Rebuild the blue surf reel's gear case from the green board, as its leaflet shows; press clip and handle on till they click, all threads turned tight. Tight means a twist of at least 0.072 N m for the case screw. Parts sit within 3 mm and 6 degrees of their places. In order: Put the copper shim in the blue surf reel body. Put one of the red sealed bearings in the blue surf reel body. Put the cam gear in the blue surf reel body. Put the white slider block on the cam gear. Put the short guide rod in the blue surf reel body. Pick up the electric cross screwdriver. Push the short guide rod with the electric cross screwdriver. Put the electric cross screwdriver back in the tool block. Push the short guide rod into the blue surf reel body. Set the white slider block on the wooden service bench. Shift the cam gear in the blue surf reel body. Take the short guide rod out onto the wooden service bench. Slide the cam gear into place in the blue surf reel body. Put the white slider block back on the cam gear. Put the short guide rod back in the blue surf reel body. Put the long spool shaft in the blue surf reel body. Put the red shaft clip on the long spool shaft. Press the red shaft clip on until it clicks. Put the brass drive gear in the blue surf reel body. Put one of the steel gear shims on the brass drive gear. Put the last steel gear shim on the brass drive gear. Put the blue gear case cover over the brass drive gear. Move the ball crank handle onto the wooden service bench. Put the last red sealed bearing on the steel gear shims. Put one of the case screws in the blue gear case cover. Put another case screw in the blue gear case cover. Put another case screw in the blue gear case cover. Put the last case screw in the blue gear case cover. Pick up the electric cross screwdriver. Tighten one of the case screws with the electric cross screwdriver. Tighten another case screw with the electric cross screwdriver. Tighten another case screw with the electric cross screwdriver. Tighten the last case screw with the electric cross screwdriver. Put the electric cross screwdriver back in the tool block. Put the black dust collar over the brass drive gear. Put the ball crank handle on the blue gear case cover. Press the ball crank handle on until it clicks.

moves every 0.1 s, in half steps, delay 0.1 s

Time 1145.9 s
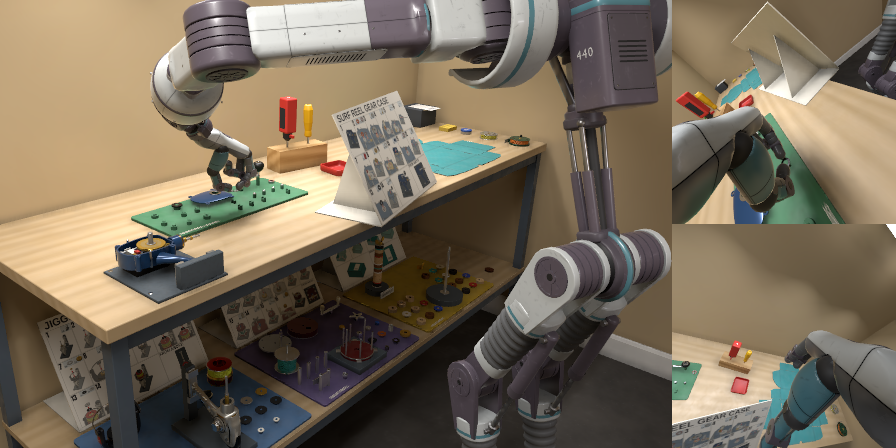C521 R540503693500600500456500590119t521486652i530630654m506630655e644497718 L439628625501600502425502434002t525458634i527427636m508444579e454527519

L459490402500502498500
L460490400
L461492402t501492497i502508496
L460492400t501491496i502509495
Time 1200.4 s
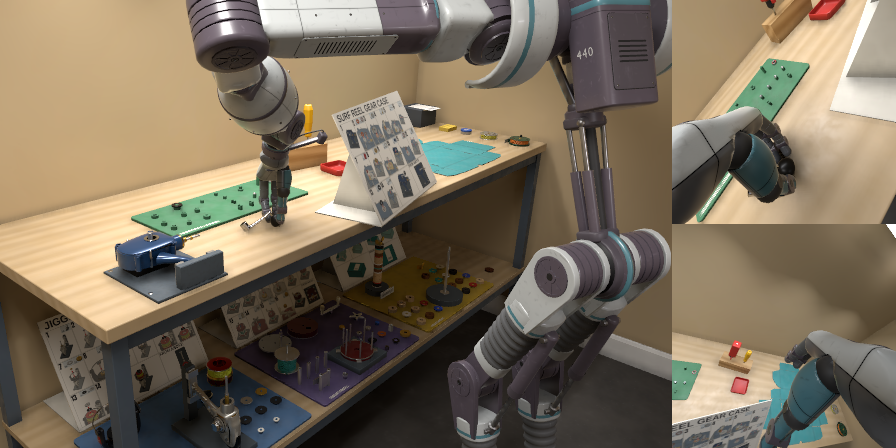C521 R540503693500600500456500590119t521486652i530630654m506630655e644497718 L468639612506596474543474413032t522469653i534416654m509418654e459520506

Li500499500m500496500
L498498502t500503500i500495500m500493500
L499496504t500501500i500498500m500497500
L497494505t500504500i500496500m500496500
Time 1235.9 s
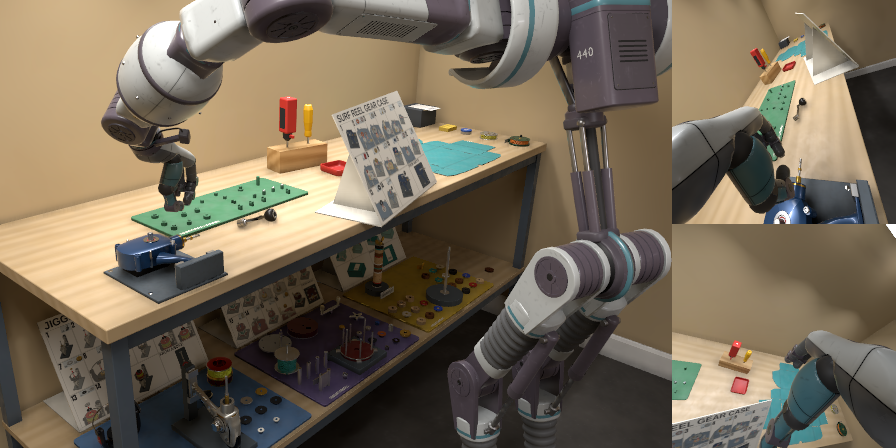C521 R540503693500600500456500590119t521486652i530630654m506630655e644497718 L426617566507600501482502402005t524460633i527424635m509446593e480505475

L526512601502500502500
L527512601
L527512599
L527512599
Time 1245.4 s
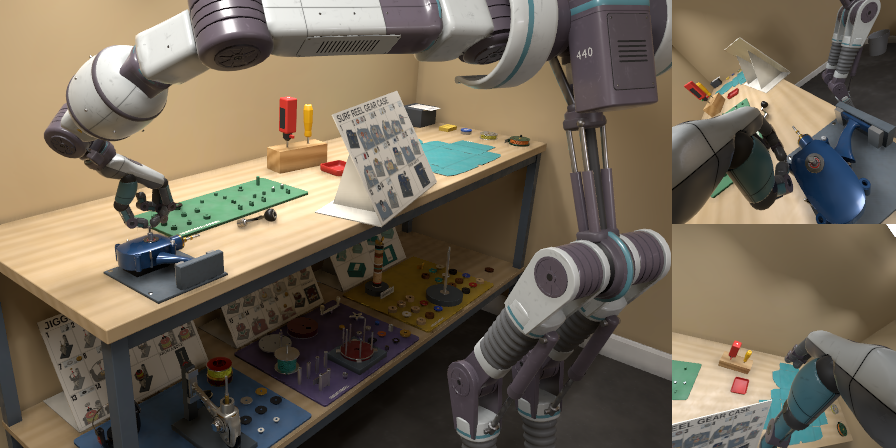C521 R540503693500600500456500590119t521486652i530630654m506630655e645497718 L406628561507600496424503435000t524454633i528432635m509445580e460518502

hold
hold
Li500503499
hold
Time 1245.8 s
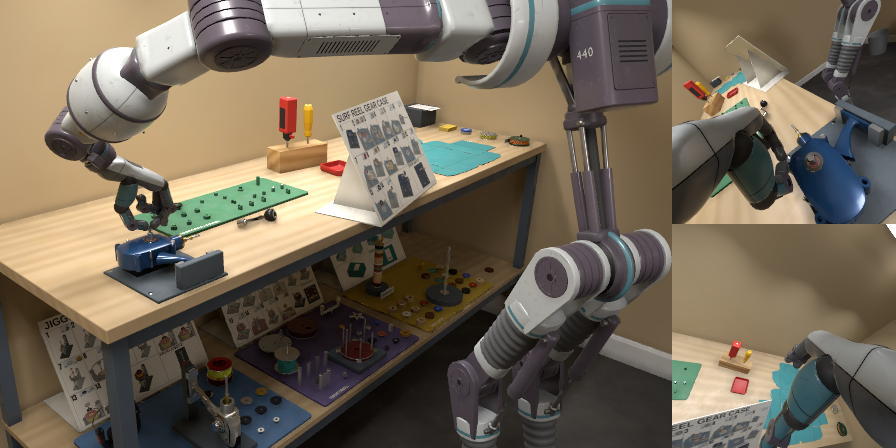C521 R540503693500600500456500590119t521486652i530630654m506630655e645497718 L406629561507600496424503435000t524454633i528432635m509445580e460519502

hold
L500504500
L500506500t501497499
L500506500t500499500i500501500
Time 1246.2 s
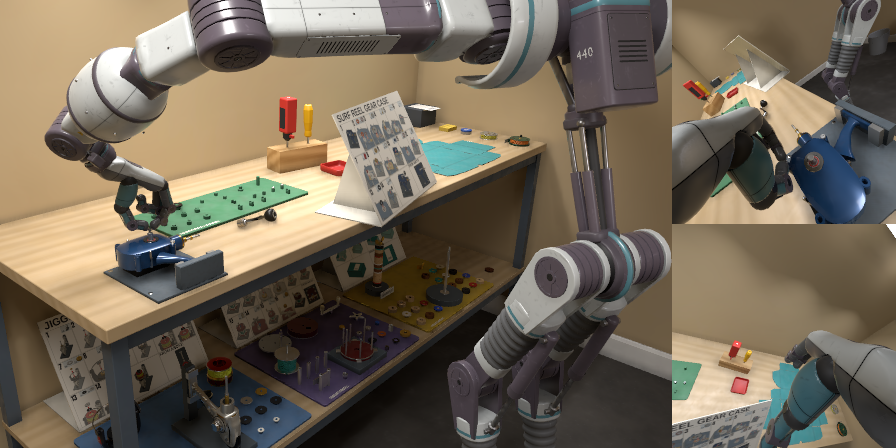C521 R540503693500600500456500590119t521486652i530630654m506630655e645497718 L406629561507600496424503435000t524454633i527432636m509445580e460519502

Lt500500499i500499500
Lt500501500
Li500498500
Lt500501500i500498500
Lt500503500i499496500
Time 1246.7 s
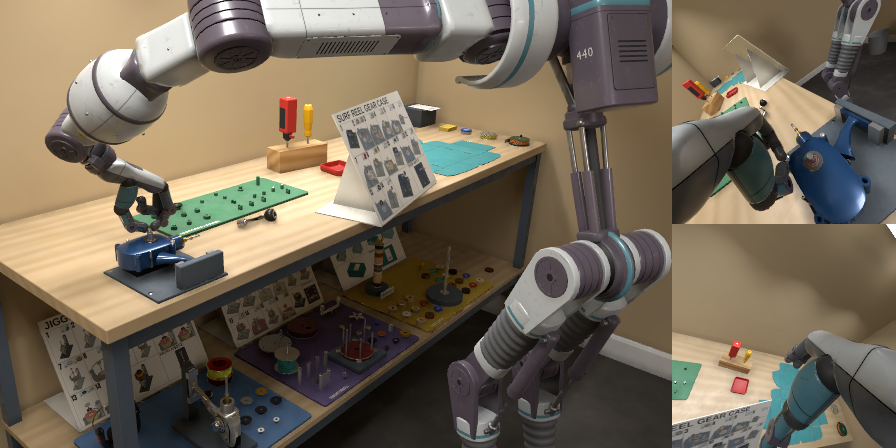C521 R540503693500600500456500590119t521486652i530630654m506630655e645497718 L406630561507600496424503435000t524455633i527431636m509445580e460519503

Lt500506500i499493500m500501504
Lt500504500m500500507
Lt500502500m500500507
Lm500500508
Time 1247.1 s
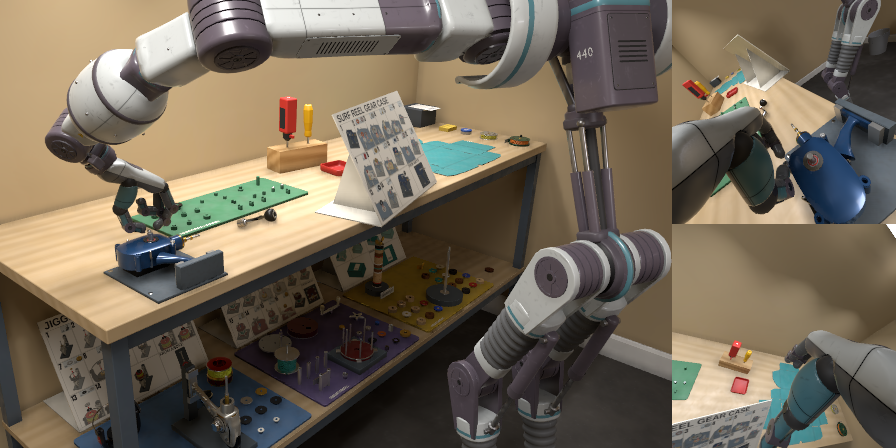C521 R540503693500600500456500590119t521486652i530630654m506630655e645497718 L406630561507600496424503435005t524460633i526424636m509445585e460519503

Lm500501506
Lm500501505
L500494500
L500486500
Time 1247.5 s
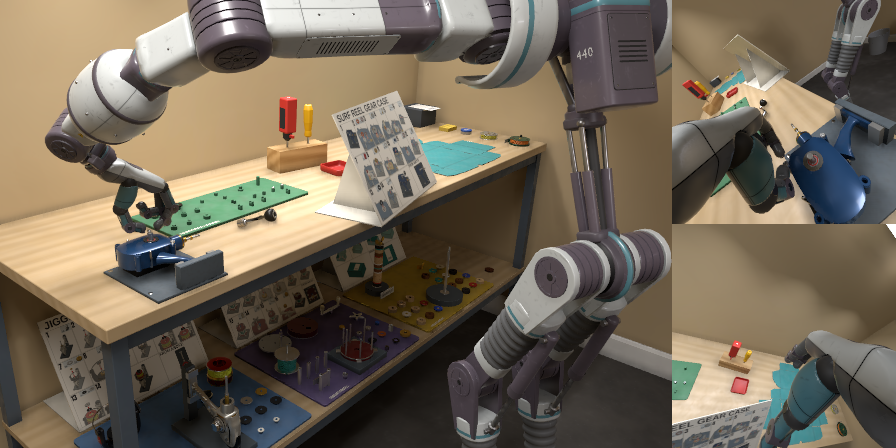C521 R540503693500600500456500590119t521486652i530630654m506630655e645497718 L406630561507600496424503435005t524460633i526424636m509446592e460519503

L500476500
L502466500
L500446498
L500436498
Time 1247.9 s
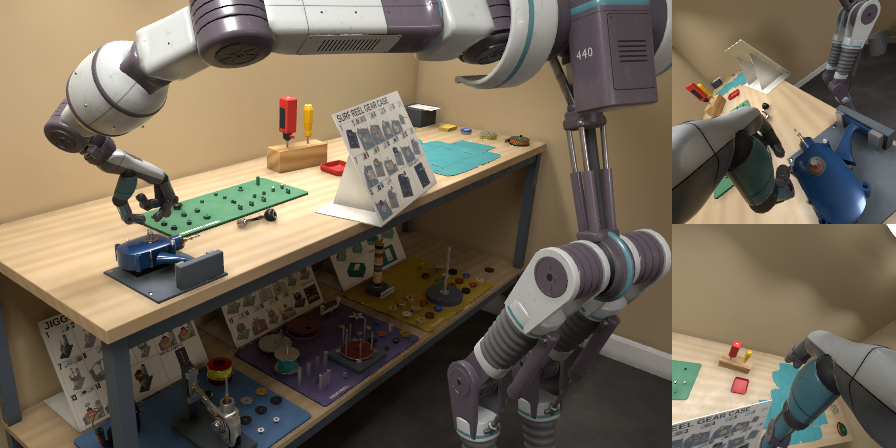C521 R540503693500600500456500590119t521486652i530630654m506630655e645497718 L406624561507600496424503435005t524460633i526424636m509446592e461517501

L500454500
L500480500
hold
hold
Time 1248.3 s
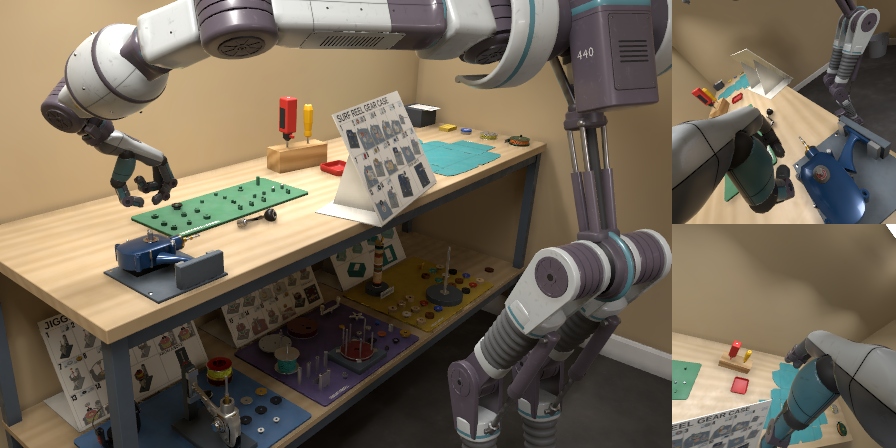C521 R540503693500600500456500590119t521486652i530630654m506630655e645497718 L406615561506600496424503435005t524460633i526424636m509446592e463514497

hold
hold
L503500506500502500500i500499500
L507500515502504502500
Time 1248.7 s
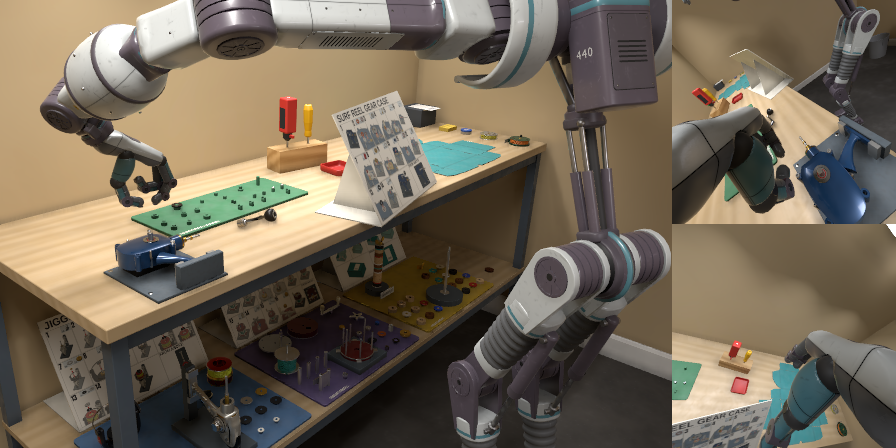C521 R540503693500600500456500590119t521486652i530630654m506630655e645497718 L406616561507600496424503435005t524460633i526424636m509446592e463514497

L516500532503506504500
L526502550503506504500
L534506569505506503500
L540510582505508503500
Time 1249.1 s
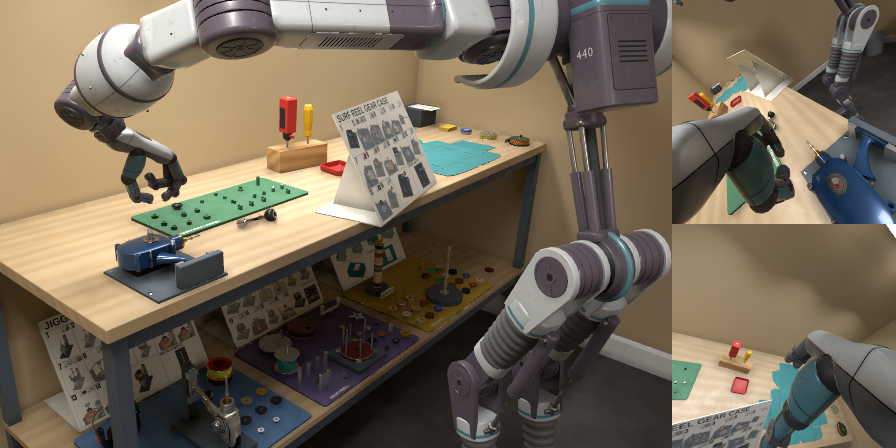C521 R540503693500600500456500590119t521486652i530630654m506630655e645497718 L410616569504600498421502439005t524460633i526423636m509446592e463514498

L544510591505508503500
L545510595505506503500
L547512595506506501500
L547512595506508501500
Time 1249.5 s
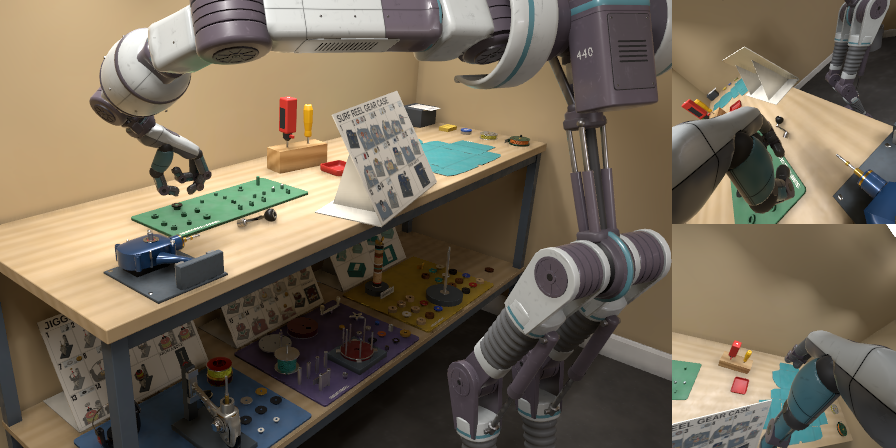C521 R540503693500600500456500590119t521486652i530630654m506630655e645497718 L419618589502600501418502443005t524460633i526423636m509446592e460517502

L547512595505508503500
L547512595505506503500
L547512595507506503500
L547514597507508503500
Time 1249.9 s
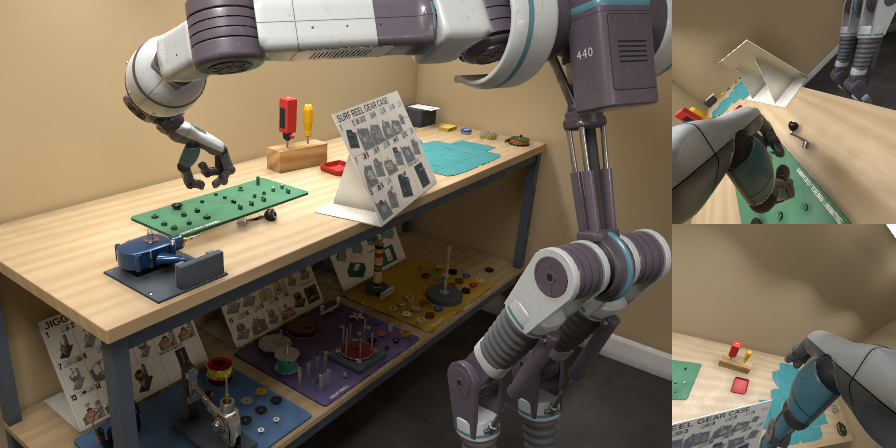C521 R540503693500600500456500590119t521486652i530630654m506630655e645497718 L429621610500600504415502448005t524460633i526423636m509446592e457522510

L547514597507506503500e482526554
L547514597504506501500e484526556
L545510597507506503500e486526556
L548516593507506503500
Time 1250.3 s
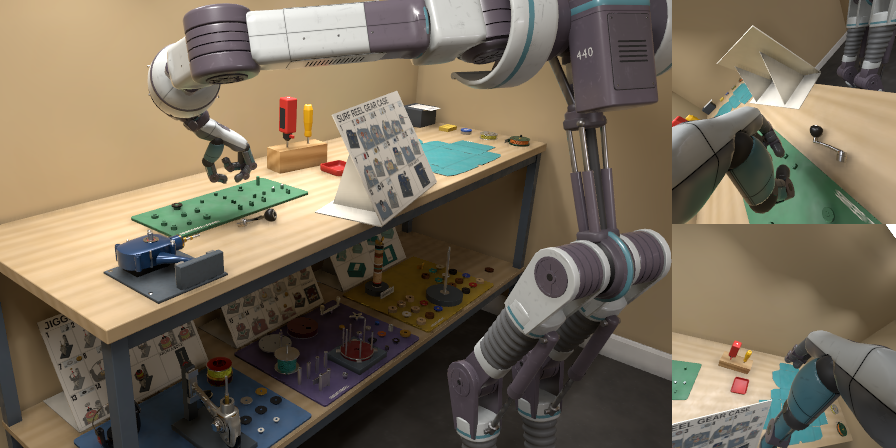C521 R540503693500600500456500590119t521486652i530630654m506630655e645497718 L439624631499600507412503452005t524460633i526423636m509446592e454529521

L546514593507508503500
L547516595505508503500
L547514597505508503500
L547514595507508503500
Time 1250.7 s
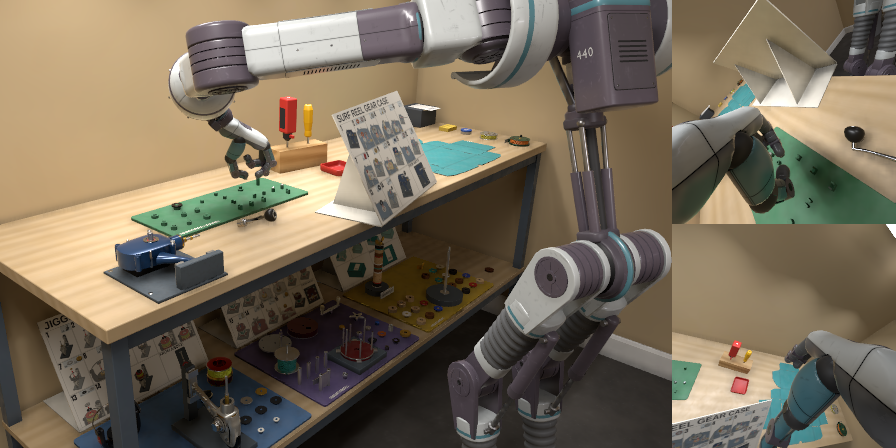C521 R540503693500600500456500590119t521486652i530630654m506630655e645497718 L449627652497599511410502458005t524460633i526423636m509446592e451536535

L543516587507506503500e497524570
L539514576506506501500
L530510559506506501500
L522510541505506503500
